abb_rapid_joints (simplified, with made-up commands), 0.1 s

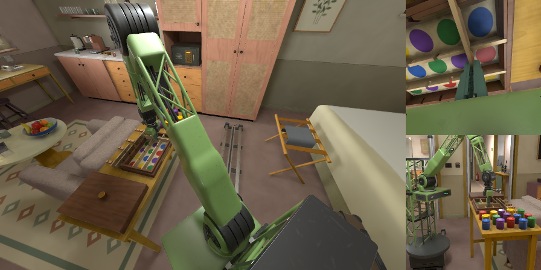R joints -1 42 117 0 21 -39, 763 17 40, 0 0 -100, 65 -76 0, 5. Torso joints 609. Base. Camera 6 147 754, 58 -42 -70, -59 -81 0
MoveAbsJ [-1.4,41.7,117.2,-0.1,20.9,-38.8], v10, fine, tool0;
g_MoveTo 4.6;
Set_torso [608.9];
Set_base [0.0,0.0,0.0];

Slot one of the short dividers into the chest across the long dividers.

MoveAbsJ [-1.4,42.5,117.3,-0.2,20.1,-38.8], v80, fine, tool0;
g_MoveTo 0.0;
Set_base [0.0,0.1,0.0];
